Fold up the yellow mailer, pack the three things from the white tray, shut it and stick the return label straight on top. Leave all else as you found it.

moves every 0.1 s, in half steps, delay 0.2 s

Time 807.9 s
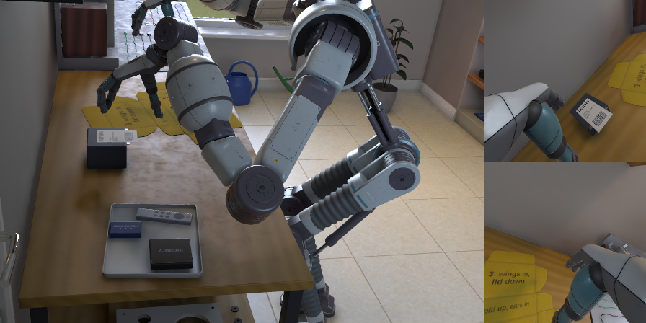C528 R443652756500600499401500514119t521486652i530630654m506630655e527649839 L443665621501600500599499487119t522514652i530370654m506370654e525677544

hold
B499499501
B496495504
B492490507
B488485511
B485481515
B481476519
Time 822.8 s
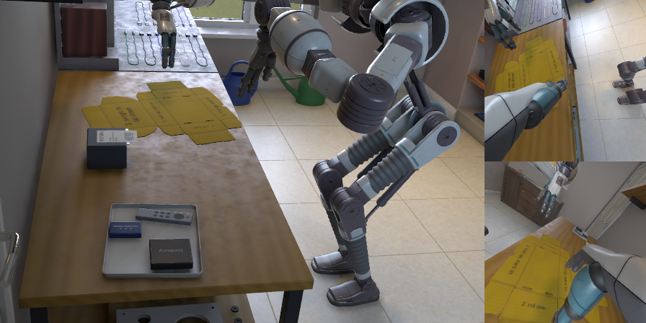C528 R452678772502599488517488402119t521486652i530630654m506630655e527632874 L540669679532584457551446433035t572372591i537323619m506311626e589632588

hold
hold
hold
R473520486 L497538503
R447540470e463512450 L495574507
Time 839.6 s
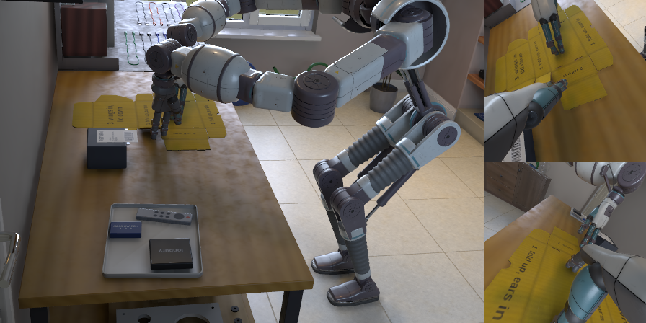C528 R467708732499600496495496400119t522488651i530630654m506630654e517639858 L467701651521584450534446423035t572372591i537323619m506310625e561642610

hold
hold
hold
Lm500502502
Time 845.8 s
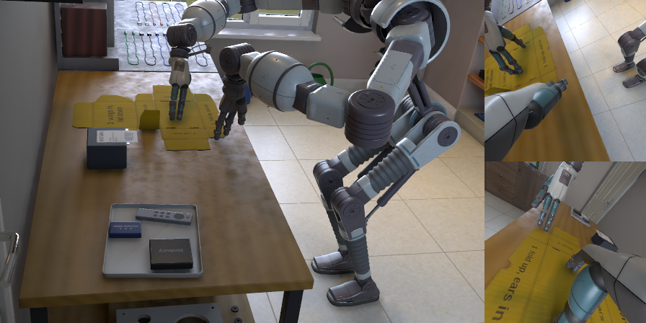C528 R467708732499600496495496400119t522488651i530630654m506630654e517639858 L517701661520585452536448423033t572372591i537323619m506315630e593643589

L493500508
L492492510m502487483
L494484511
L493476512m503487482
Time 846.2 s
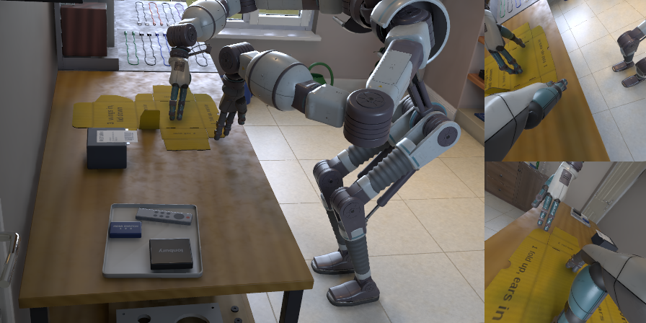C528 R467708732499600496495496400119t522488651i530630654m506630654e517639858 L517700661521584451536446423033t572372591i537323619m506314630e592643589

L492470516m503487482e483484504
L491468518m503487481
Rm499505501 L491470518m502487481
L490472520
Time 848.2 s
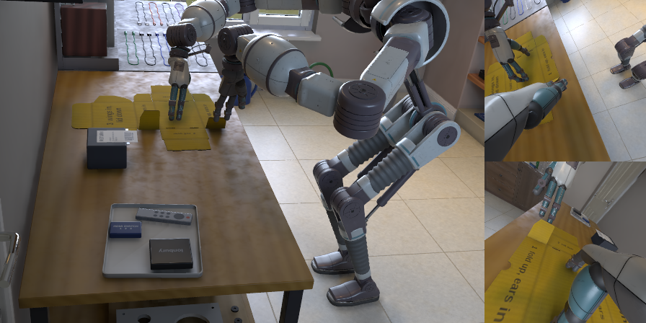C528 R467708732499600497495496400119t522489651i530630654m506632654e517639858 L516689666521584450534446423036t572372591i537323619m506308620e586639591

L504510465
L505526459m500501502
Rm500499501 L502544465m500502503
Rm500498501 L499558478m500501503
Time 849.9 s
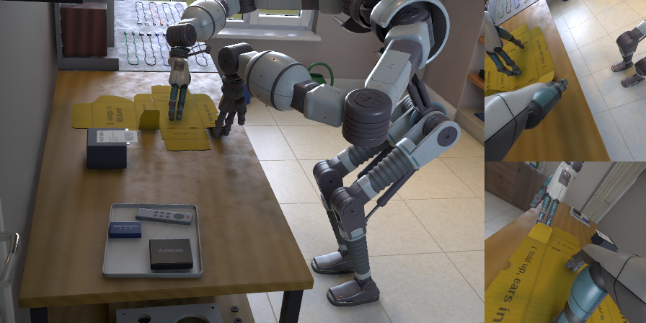C528 R467708732499600496495496400119t523489651i530630654m506632654e517639858 L517701662521585451535447423035t572372591i537323619m506309624e591643589

Lm501503503
Rm500494502
Rt502502500
hold
L496494500
Rm500493502 L497480501m501503503
L495470507m501502503
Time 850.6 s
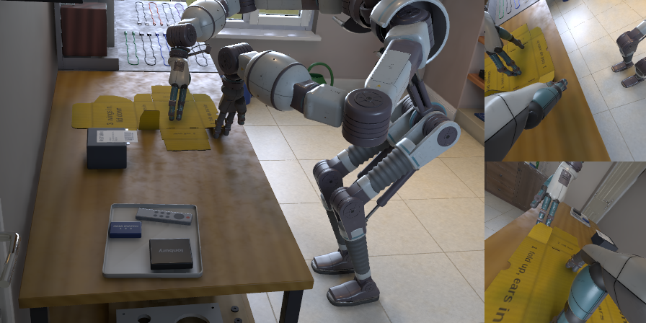C528 R467708732499600496495496400119t523488651i530630654m506632654e517639858 L517701662521585451535447422035t572372591i537323619m506310625e591643589

Rt502503501 L494468515m500499499
L491472524
L491478531m499498498
Rm500493503 L487478540
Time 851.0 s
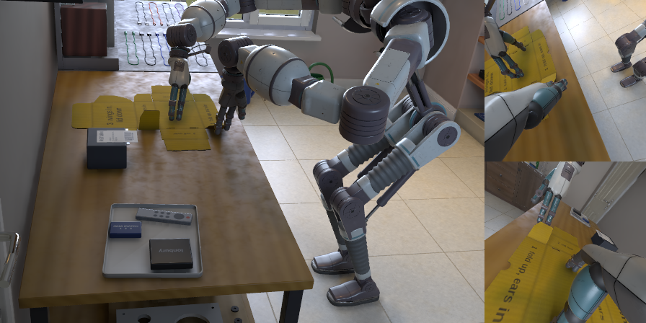C528 R467708731499600496495496400119t523488651i530630654m506631654e517639858 L517695664521584450534446423034t572372591i537323620m507312627e588641591

L485474552m500498498e455494524
L484482560e448494530
Rm500493502 L482498566
Rm500492502 L483518564
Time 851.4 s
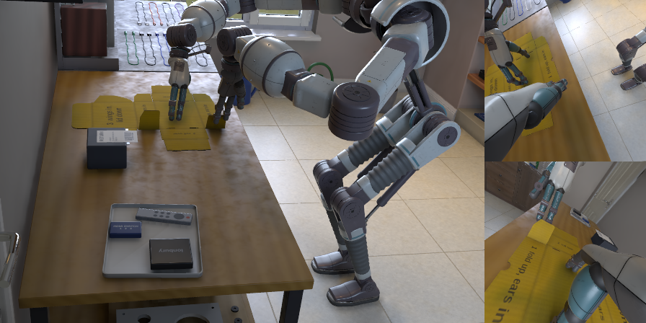C528 R467708731499600496495496400119t523488651i530630654m506631655e517639858 L515689673521584450534446423035t572372591i537323620m506311626e579640595

L485536556
L488552543
Rt501503501 L490562528
L492550516
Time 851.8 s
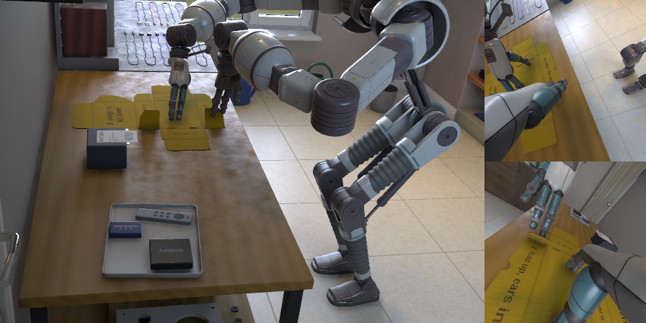C528 R467708731499600496495496400119t523488651i530630654m506631654e517639858 L512693685522584450534446423035t572372591i537323620m506310626e571645602

hold
R500506504e492486493 L501496492m499498497
R499468508e492468499 L502460477m499497496e496468492
R498438523t500501501m502492502e500458513 L505436459
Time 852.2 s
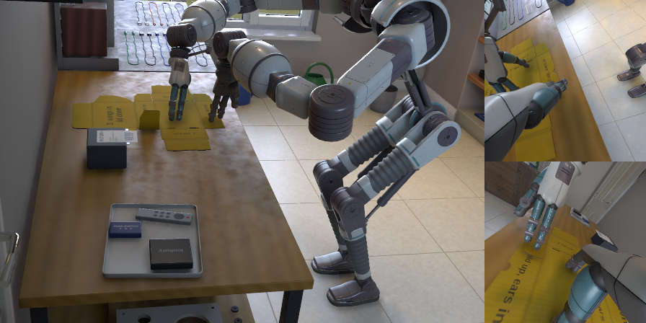C528 R467708731499600496494496400119t522488651i530630654m505630654e517639858 L511699688520586453536449422034t572372591i537323620m507312628e572648602

R500418540t498497500m501501499 L513434441
R502426558t498496500m500506498 L522456425m500500501
R499440570 L519474415m500501501
R497448576t499498500 L511490436
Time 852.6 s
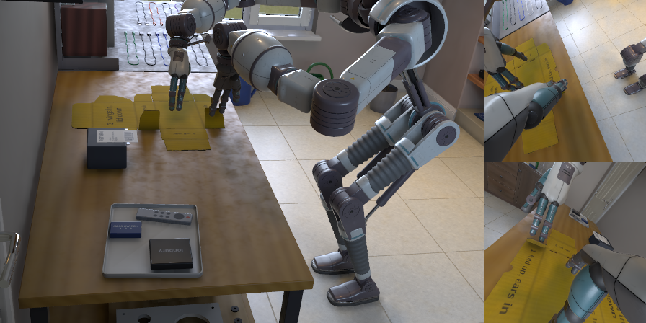C528 R467696738500600499494499400118t523489652i530630654m506625656e519631864 L513688679521584451534446423035t572372591i537323620m506309624e578640596

R497452578e534472551 Lm500501501
R498462557m500501500 L501500498
hold
hold
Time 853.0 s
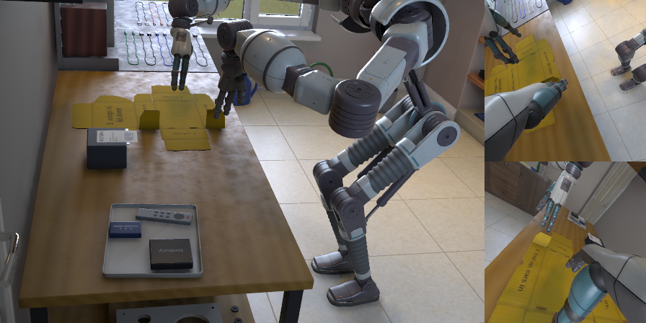C528 R467685753500600499494499400119t521486652i530630654m506630655e526626874 L515686668521584451534446423035t572372591i537323620m506310625e584639592

R499502497
hold
hold
hold
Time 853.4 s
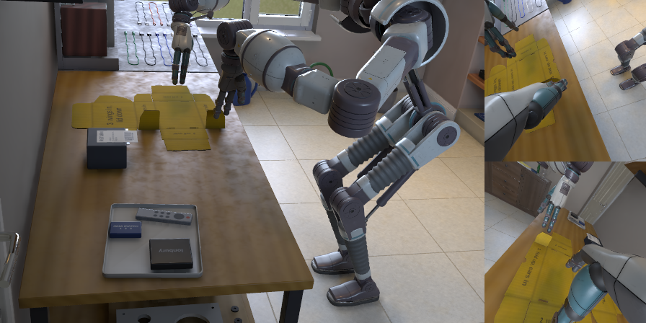C528 R467684754500600500495500400119t521486652i530630654m506630655e526626874 L515686668522584450534446423035t572372591i537323620m506310626e584639592

L503498503
R500500500
hold
hold
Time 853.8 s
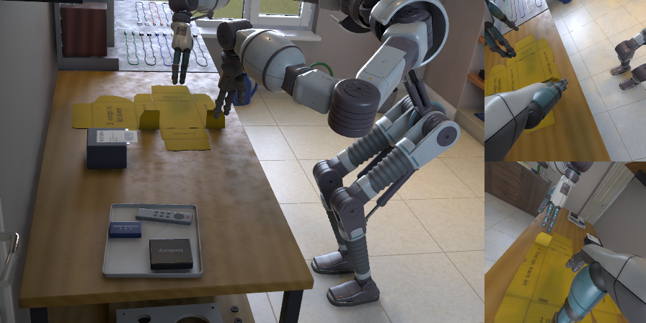C528 R467684755500600500494500400119t521486652i530630654m506630655e526626874 L516686669522584450534446423035t572372591i537323620m506310626e584638592

Rt506504502i500503499m500501500
Rt541529502i502516493m500511499
Rt570566487i505533481m500527494
Rt568598462i507542470m500545482
Rt523609443i505529477m501541479
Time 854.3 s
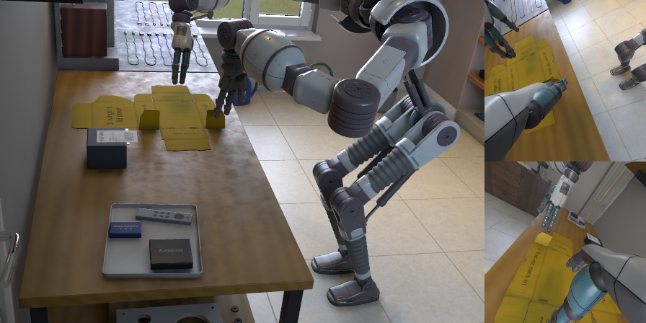C528 R467684755500600500495500400117t545499655i531639650m506636654e526626874 L516686669522584450534446423035t572372591i537323620m506310626e584639592

Rt482585450i503516485m501526484
Rt476545473m501515487
Rt481518490i501503495m500509491
Rt491505497i501503496
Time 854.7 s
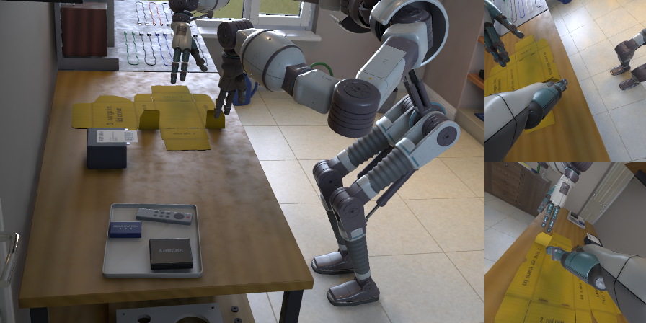C528 R467684755500600500494500400039t586618597i537674624m506682633e526626874 L516686669522584450534446423035t572372591i537323620m506310626e584639592

Rt494503498 Lt504502501i500502502
Lt522522514i498509511m500508508
Lt526557536i495526523m500527520
Lt502592555i493538529m500542525
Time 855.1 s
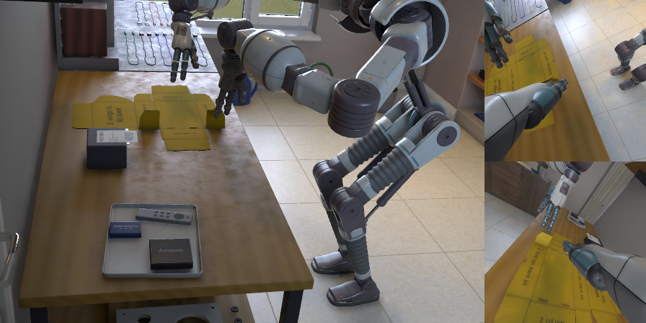C528 R467684755500600500495500400035t572628592i538677620m506689626e526626874 L516686669522584450534446423035t574373592i537324621m506310626e584639592

Lt450610550i494537523m500547519
Lt431588530m499529510
Lt445554508i499512505m500518504
Lt470522498m500508501
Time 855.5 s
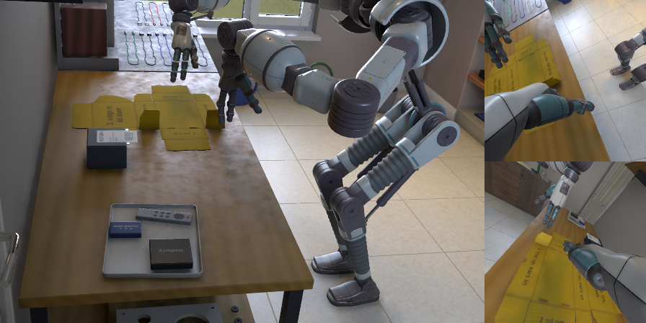C528 R467684755500600500495500400035t572628591i538677620m506689626e526626874 L516686669522584450534446423094t569475652i530363651m506358653e584639592

Lt488512497m500505500
R503502520504500500500 L492500510502500501500t492503499i500503501
R509504557509500499500 L477500528507500503500m500503500
R513506586513500499500 L465500542512498507500t498497501i500504501m500503500e477506515
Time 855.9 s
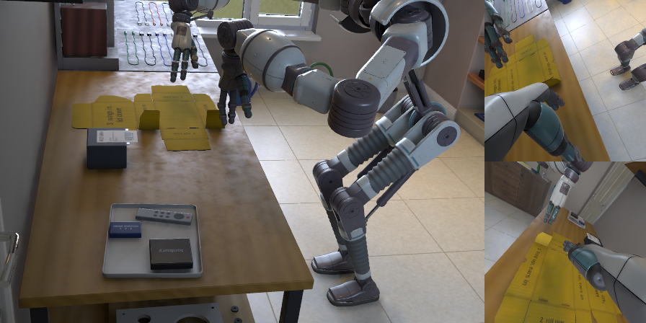C528 R467684755500600500495500400035t572628591i538677620m506689626e526626875 L516686669522584450534446423119t525511653i530370653m506370654e583639593

R515508597515498499500 L459500547514498507500t499496501i500504501
R516508595517498500500 L460500545514498507500t500482504i500513503m500506501
R515508591518498498500e538484540 L460502545516498508500t500497500i500502500m500503500
R515506591518498498500e539484538 L458502544516498508500t500499499i500502499m500505500
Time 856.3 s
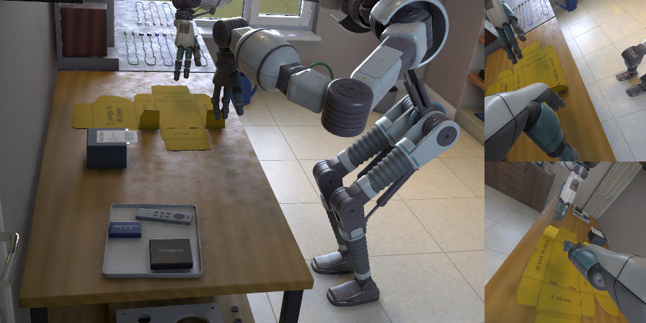C528 R470685772500600509495509401035t572628591i538677620m506689626e535624884 L508686678519589458537454419114t521509653i530375655m506372654e578641596

R515506591518498498500e538484535 L460500545514500507500i500498498m500504500
R515508591517498500500 L460500545514500507500t500500499i500502499m500505500
R513508590515498499500 L461502547514498507500t500497500i500503500m500505500
R519504580522498498500 L460502545514498507500t500495500i500505500m500504500
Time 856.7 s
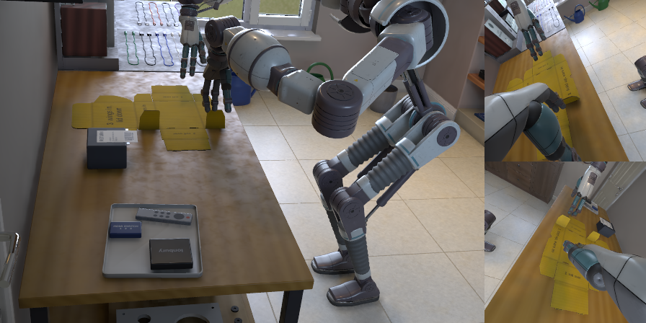C528 R473687792500598521497521402035t572628591i538677620m506689626e543621891 L500686687515593468540464415105t521504653i530380655m506378655e573644601

R532504559531498497500 L460502545514498507500i500502500m500501500e480512520
R540504541539496499500 L461502543514498507500t500484501i500511501m500505500
R546506532541496498500 L461502543516498508500t499500500i500501500m500501500
R536506524534496500500 L461502543516498508500t500499500i500503500m500504500
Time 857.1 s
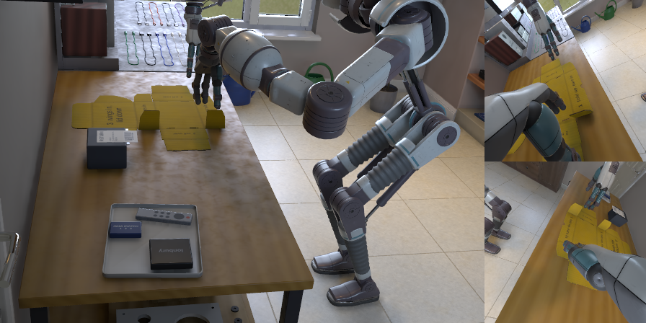C528 R478688807500593537499537407035t572628591i538677620m506689626e547620895 L491687697511597477543475413095t522499653i530384655m506383655e568647605

R517502511 L460502545514498507500t500501499i500501499m500505500
L459502547514500509500t500499500i500503500
R501500498501500498500 L459502547514500509500t500497500i500504500m500505500
R501500498 L463504542514498507500t500496500i500505500m500505500
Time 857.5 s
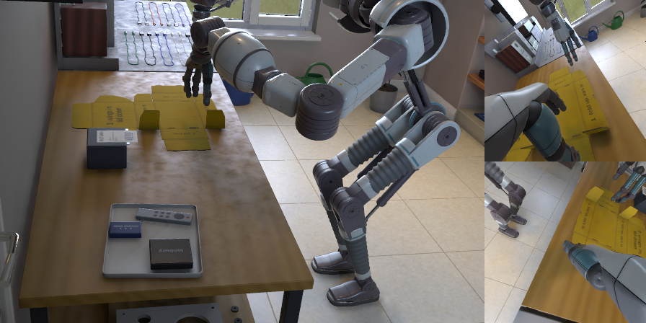C528 R484689812499584554501554416035t572628591i538677620m506689626e546620894 L483687707506599488545486412086t521495654i530389655m506388655e564651611

L465510538514498507500t500497500m500505500e486516520
L471524532511498506500t500497500i500504500m500505500
L481540523507498505500t500497500i500504500m500505500
L491558514t500494500i500505500m500505500
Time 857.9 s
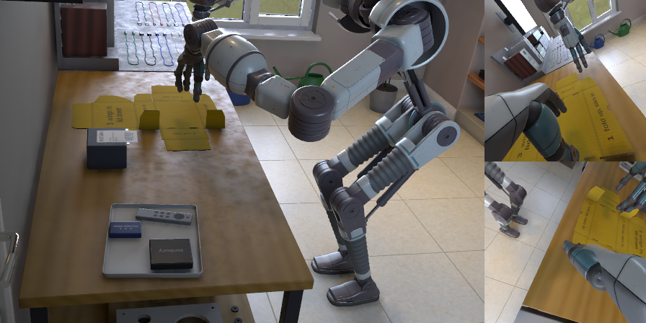C528 R484689812500584554501554416035t572628591i538677620m506689626e546620894 L474689716501600497546497411077t521492654i530394655m506394655e561655615

L495572502t500497500i500505500m500505500
L498560499502500501500t500497500
L501532498t500497500
hold
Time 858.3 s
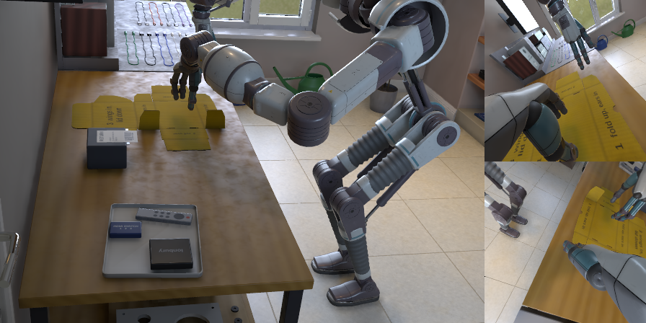C528 R484689812500584554501554416035t572628591i538677620m506689626e546620894 L473701718500600499546499411067t521487654i529400655m506400655e562662617

Lt500495500i500504500m500502500
Lt501487499i500509499m500505499
Lt500500499i500499500m499500500
Lt500502500
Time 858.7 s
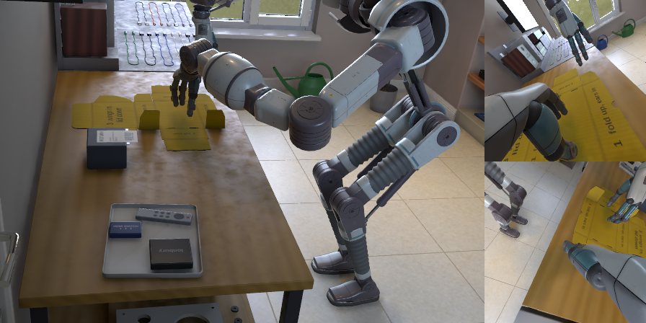C528 R484689812500584554501554416035t572628591i538677620m506689626e546620894 L473703718500600500546500411061t521483654i529403655m506401655e563663617

R499502497 Lm500497500
L501500498
hold
hold
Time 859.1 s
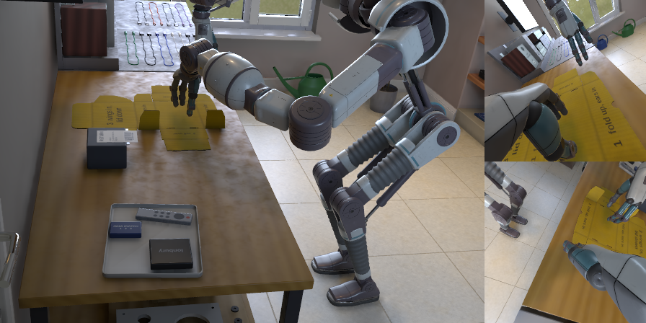C528 R484689812500584554501554416035t572628591i538677620m506689626e545620893 L473703718500600500546500411062t521483653i529401655m506401655e563663617

hold
R500522500 L497528501
R498544499e495504496 L496552500
R498544499e495504496 L496554500
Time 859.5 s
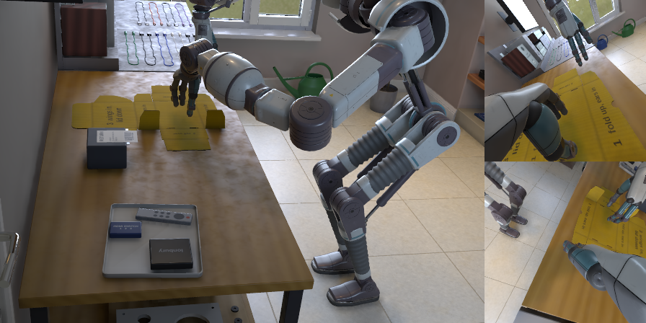C528 R484690812500584554501554416035t572628591i538677620m506690626e545620893 L472704718500600500546500411062t521483653i529401655m506401654e563663617

R498528499 L496532500
R501518498 L500524500
R500518500 L502532501
R498512499 Lt499499500i501500500
